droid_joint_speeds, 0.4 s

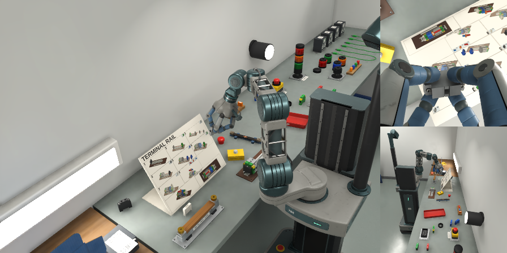R joints 31 102 3 97 -55 63 -12, 90 -437 1092, 20 -34 -92, 32 -87 38, 21, tips 0 -20 155, 20 0 155, 0 20 156, -20 0 155. Torso joints 570. Base. Camera 1145 390 2015, -60 -57 -56, -63 77 -9

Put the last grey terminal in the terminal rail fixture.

[0.56, -0.21, 0.21, -0.44, -0.19, 0.07, 0.54, 0.96, 0.000, 0.000, 0.000, 0.000, 0.000, 0.000, 0.000, 0.000, 0.000, 0.000, 0.000, 0.000, 0.000, 0.000, 0.000, 0.000]
